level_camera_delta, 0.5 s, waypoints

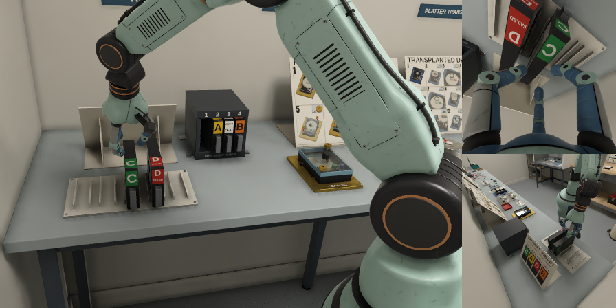R -215 408 835, -9 94 33, -96 0 -27, 46, tips 0 -31 147, 27 15 146, -27 16 147. Camera 560, 3 45 89, 100 -7 0

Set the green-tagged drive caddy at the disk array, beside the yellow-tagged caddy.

R496506500500500500501t500500500i500500500m500499500
